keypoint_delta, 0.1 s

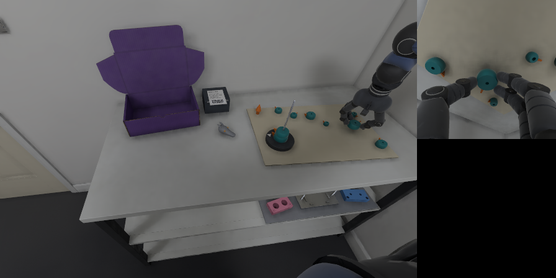R 615 539 603, 21 96 19, -69 1 72, 34, tips 0 -29 176, 15 29 178, -15 26 178. Base. Camera 595, 0 73 69, 100 1 0

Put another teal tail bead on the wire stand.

R480461493492497522504499491t500505498i500495499m500496499 B500500500
